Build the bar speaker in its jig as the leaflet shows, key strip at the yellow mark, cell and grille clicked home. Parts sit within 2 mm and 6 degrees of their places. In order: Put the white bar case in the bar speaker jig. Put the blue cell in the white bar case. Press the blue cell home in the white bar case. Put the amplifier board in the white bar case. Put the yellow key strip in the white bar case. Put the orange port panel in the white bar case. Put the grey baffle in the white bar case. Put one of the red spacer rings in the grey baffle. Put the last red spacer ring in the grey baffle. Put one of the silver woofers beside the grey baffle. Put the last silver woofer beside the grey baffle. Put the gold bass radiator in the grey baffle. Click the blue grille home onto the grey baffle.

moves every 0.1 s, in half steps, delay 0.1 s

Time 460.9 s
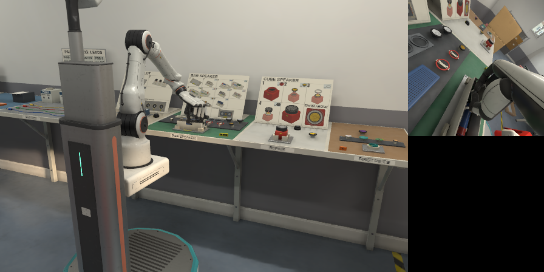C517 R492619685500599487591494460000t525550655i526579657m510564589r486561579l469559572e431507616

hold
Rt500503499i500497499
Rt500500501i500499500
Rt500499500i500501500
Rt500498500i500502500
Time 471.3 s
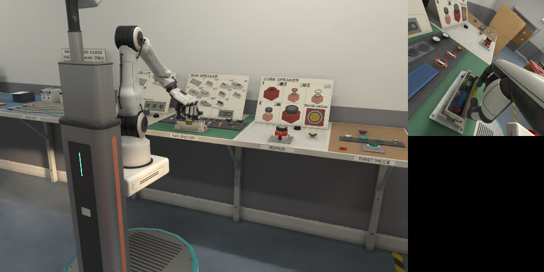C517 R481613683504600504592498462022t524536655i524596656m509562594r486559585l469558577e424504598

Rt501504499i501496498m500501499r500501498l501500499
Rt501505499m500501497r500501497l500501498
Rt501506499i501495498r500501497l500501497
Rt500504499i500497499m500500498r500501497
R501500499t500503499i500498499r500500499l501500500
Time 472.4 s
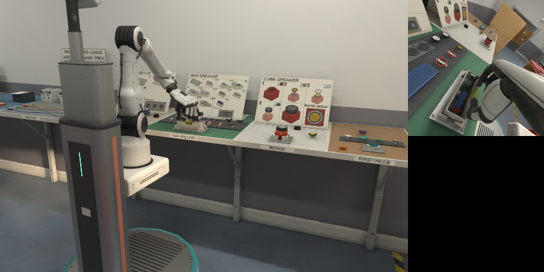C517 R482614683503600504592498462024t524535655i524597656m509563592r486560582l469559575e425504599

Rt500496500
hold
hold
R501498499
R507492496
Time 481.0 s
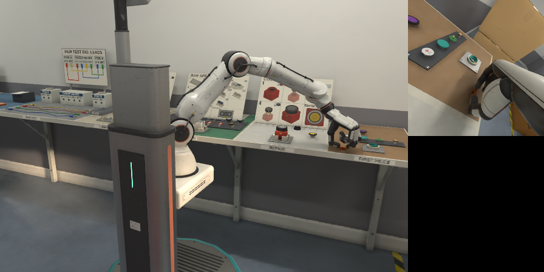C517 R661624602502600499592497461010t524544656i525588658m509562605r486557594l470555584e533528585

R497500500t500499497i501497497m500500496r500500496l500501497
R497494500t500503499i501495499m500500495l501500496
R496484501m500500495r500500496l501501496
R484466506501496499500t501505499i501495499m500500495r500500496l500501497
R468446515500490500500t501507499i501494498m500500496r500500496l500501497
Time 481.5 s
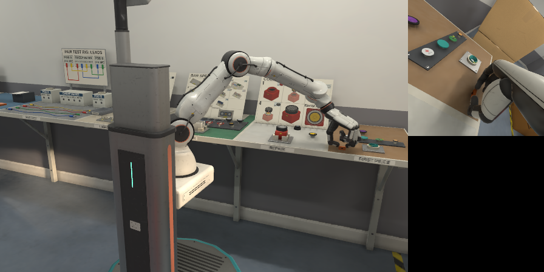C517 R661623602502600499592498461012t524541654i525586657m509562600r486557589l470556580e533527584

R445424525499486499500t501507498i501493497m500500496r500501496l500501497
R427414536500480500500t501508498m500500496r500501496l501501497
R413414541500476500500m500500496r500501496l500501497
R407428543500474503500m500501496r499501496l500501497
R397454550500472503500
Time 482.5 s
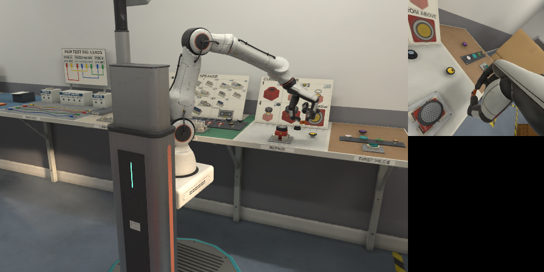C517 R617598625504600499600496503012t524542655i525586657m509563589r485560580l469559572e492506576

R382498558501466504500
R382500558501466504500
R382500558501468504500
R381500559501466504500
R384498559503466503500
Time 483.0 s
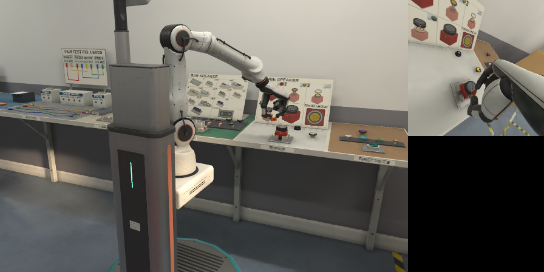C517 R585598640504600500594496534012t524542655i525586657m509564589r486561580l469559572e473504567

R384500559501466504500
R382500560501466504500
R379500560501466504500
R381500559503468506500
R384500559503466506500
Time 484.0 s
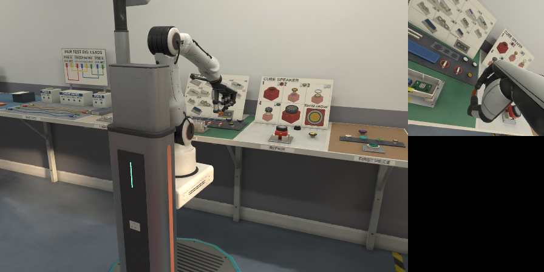C517 R526598670504600501560496580012t525542655i525586657m509564589r486561580l469559572e466506550

R411550545501474507500
R436548531501482504500
R459536518503488503500
R481520509
hold
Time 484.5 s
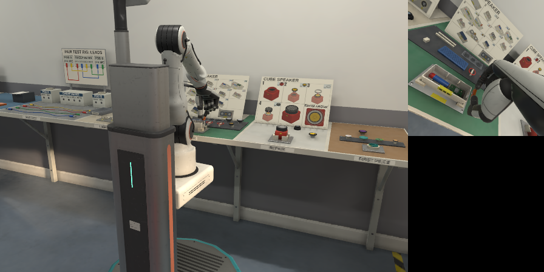C517 R502608682503600501539498592012t525542655i525586657m509564589r486561580l469559572e471504556

Rt501507497i501494498
Rt500505498i500496499
R500498500501500501500t500504498m500499502r500499502l501499502
Rm500499504r500499503l501499503
R501500499501502504500i501496498m500499504r500499503l501499503
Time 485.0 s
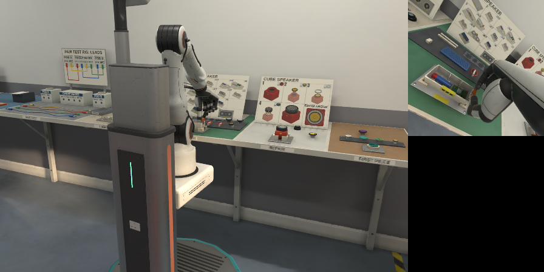C517 R501609682502600502539497592012t525542655i525586658m509564589r486561580l469559572e472504556

R504502499502506511500r500499502
R507504499504508513500
R506504500
R501506499
R500506497
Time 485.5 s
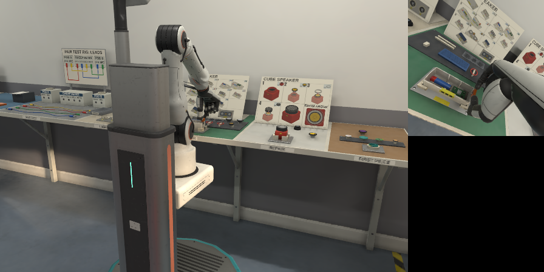C517 R502610683495600504543498590012t524542655i525586658m509563594r486559583l469558575e471504557

hold
R501500499
R503500500
R501500501m500500501r500500501l501500501
hold
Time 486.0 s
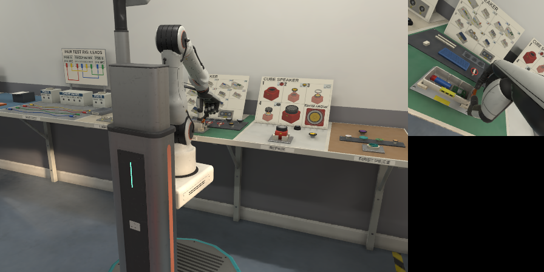C517 R502611682495600504543498590012t524542655i525586658m509563594r486559584l469558575e471504557

R497500500
R497500497
hold
R502500496
R504500499
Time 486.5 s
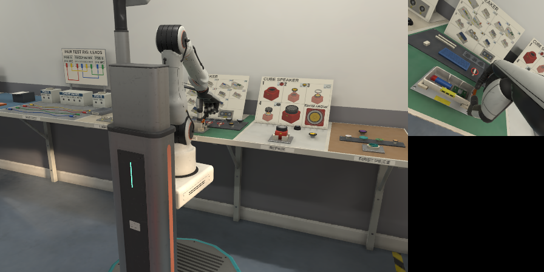C517 R501611682495600504543498590012t524542655i525586658m509563594r486559585l470558576e471504557

hold
R500502500
hold
hold
hold
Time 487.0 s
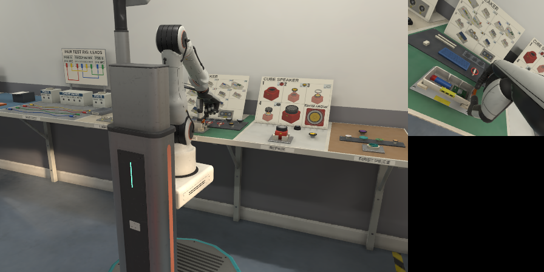C517 R502611683495600504543498590012t524542655i525586658m509563594r486559585l470558576e471504557

hold
R501500499
R503500497
R503500497
hold
hold
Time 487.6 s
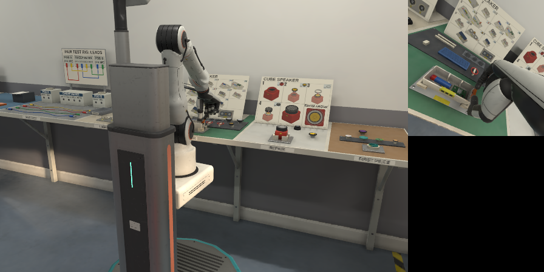C517 R502612682495600504543498590011t524542655i525586658m509563594r486559585l470558576e471504558

R501504499
R501508499
R500510497
R500508497
hold
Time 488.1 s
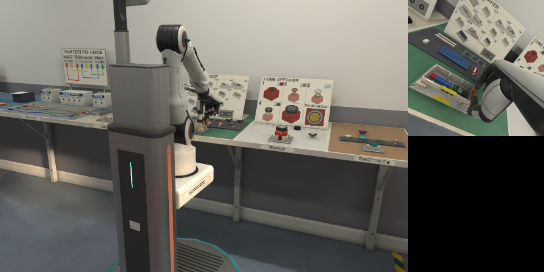C517 R502613682495600504543498590011t524542655i525586657m509563594r486559585l470558576e472504558

Ri501495497
Rt500504499i501494497m500500499r500500498l500500499
Rt500505499i501493497m500500497r499501497l500501498
Rt500504499i500495498r500501498
Rt500501499i500498499m500500501r500500501l501500500
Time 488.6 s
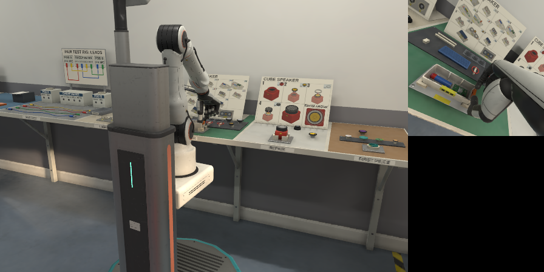C517 R502614682495600504543498590012t524542655i525586657m509563593r486560583l469558575e472504559

Rt500500499i500501500l501499502
Rt500498499i500502500r500499502
Rt500497500i500503500l500500501
R500498500t500496500i500505500m500500502r500499502l500500501
Rt499492501i499510500m500499506r500500503l501498503
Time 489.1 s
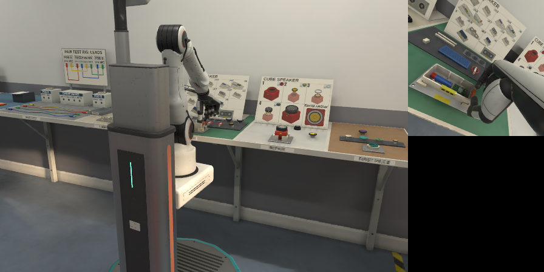C517 R502614682495600504543498590015t524540654i525589657m509563594r486559585l469558576e472504558

Rt499492501i498511499m500499508r500500503l501498505
Rt500496500m500499507r500500503l501499506
Ri499503500m500500505r500500503l500500505
Rr499500503
R503492506t500501500r499500503
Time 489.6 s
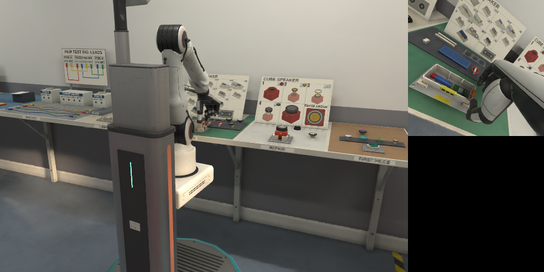C517 R502614682495600504543498590027t524533655i523600656m509562604r486559590l470556584e472504559

R506486516m500500501r500499502
R512486540r500499502
R519490569500498497500
R525498596499498496500r500499501
R529504613499498496500
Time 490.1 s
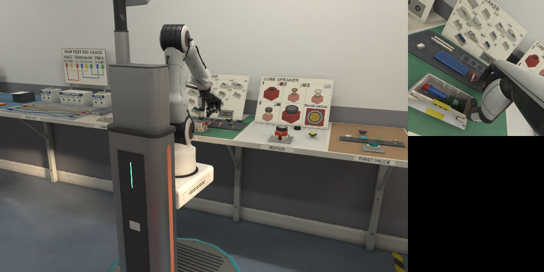C517 R505611694496600504542498591026t524533655i523600657m509562605r486558593l469556584e474504566

R530508621500498494500
R530508621
R528506612503500495500
R529504603503500495500
R523502579
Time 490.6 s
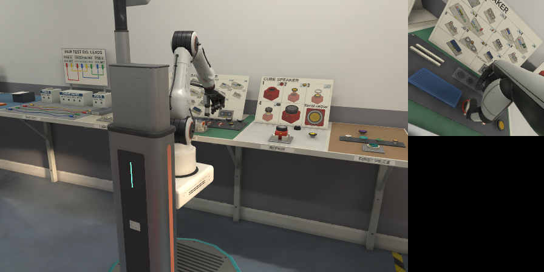C517 R513614725499600501541499591026t524534655i523600657m509562605r486557593l470556584e482509597

R514500549
R506498522
R503496506
hold
R500498497501500499500
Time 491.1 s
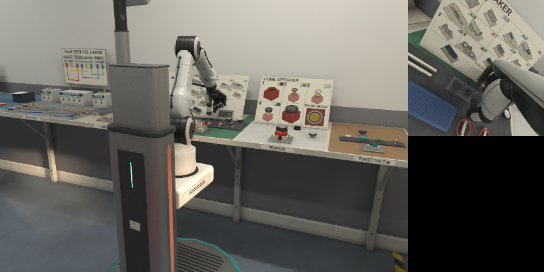C517 R516614735500600502541498591026t524534655i523600657m509562605r486557593l470556584e484513608

R500498497
hold
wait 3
R501496499
hold
hold
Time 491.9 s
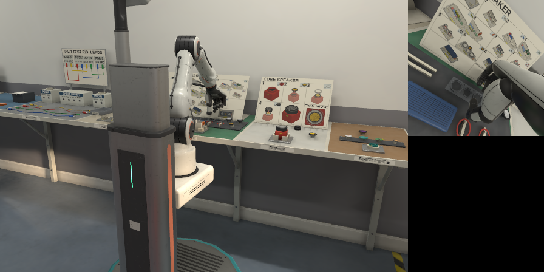C517 R516614735501600502541497591026t524534655i523600657m509562605r486557593l470556584e484513607

R500498497
hold
R499502499
R497508503
R497520505500498500500
R495532510
R495536510
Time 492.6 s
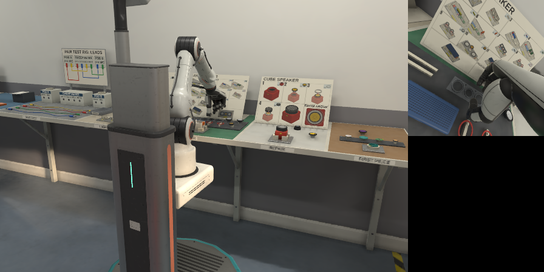C517 R515617736501600502540498592026t524534655i523600657m509562605r486557593l470556584e484514609

R495532507
R499522501
R499512499
R500504497
hold
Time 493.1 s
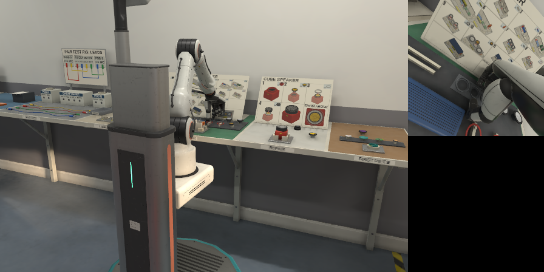C517 R515624738501600502540498592026t524534655i523600657m509562605r486557593l470556584e485516613

R501498499
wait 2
Rt501507500i501494500
Rt500512500i501488500
Rt500512500i501488500
Rt500508500i501494500
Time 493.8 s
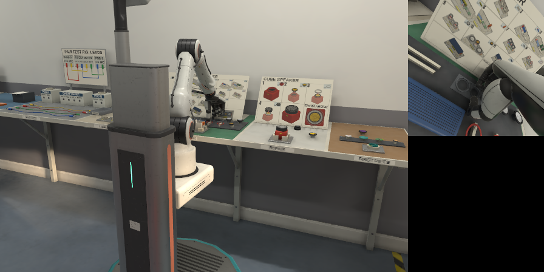C517 R515624738501600502540497592015t524541655i524593657m509562605r486557593l470556584e485516613

Rt500497498i501498498
Rt500499497i501496497m500500497r500500497l501500497
R500498497m500499495r500500496
R500492497t501504499i501495499r500500496l501501496
R496478490t501503500i500497500m500500495r500500496l501501496
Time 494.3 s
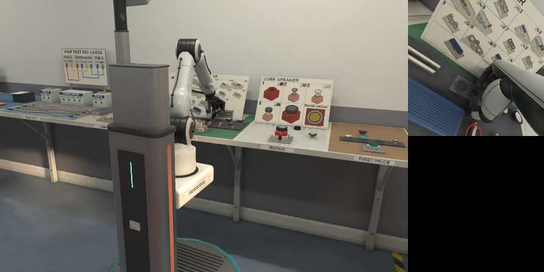C517 R515624738501600502540498592016t524539654i525590656m509561601r486557590l470556582e485516613

R488460478i500498500m500500496r500501496
R477442459m500501497l500501497
R464432439m500501498r500502498
R452440420i500497499l500500499
R444460405t500504499m500501498r500501499
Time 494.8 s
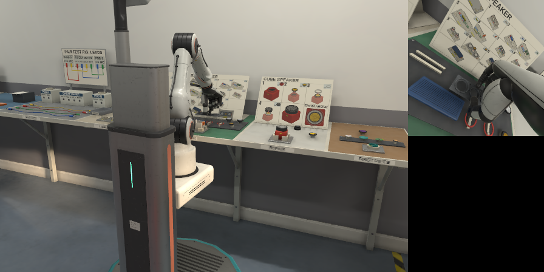C517 R508611728501600503540496592016t524539655i525590657m509562596r486558585l470558577e481510602

R439482396m500501498r499501498l500500499
R436494393t501505498i501496498m500501497r499501497l500501498
R436498393497498503500i501495498m500501496r500501497l500501497
R438500395t501506498r500501497l500501497
R449500411m500500497r500501497
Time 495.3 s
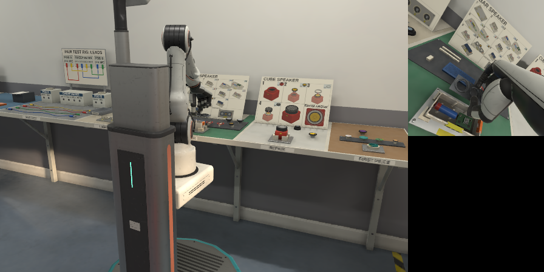C517 R494607703502600504540495592016t525540655i525590657m509563593r486560583l469558575e475504573

R464500439m500500498
R479502465r500501499
hold
hold
Rt500504498r499501499l501500499
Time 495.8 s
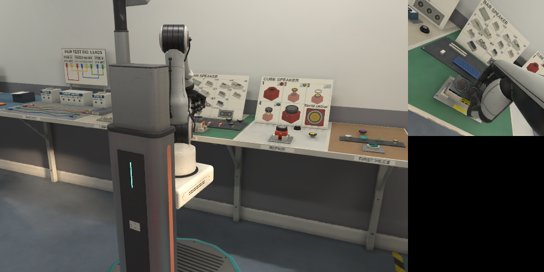C517 R485608688501600503540496592016t525540655i525590657m509564589r486561580l469559573e474504559

Rt500503499i500497499m500500501r499500500l501500500
Rt500502499m500499503r500499502l501499502
Rm500499504r500498504l501499503
R499500499m500499504r500499504l501499503
Rm500500503l501499502
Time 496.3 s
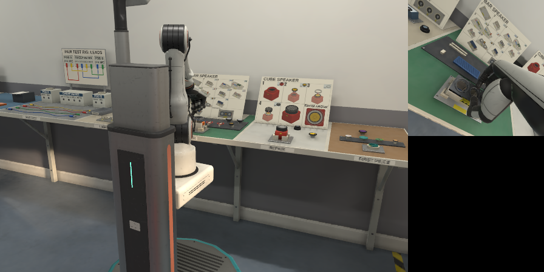C517 R485608689501600503539497592016t525539655i524590657m509563593r486559583l469558575e474504559

hold
hold
R501504501501500499500
R500508503503500497500
R500516503
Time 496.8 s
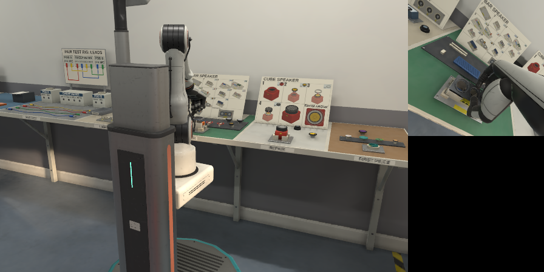C517 R485609689501600503539497592016t525539655i524590657m509563595r486559584l469557576e474504560

R500520500503500497500
R501518499
R501508499
R501506499m500499501r500499501l501500501
hold
